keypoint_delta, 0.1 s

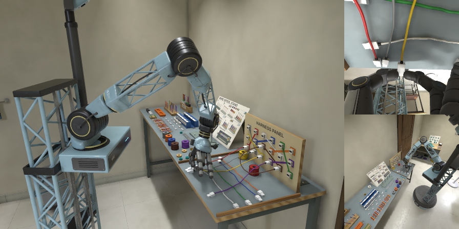R 94 671 1209, -31 93 -19, 35 -8 -93, 10, tips 0 -19 158, 30 125 156, 0 14 161, -30 126 155. Base. Camera 719, -1 29 96, 100 4 0

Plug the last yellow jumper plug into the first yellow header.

R500500500503500490496501509t500513492i500501499m500480487r500500500 B500500500
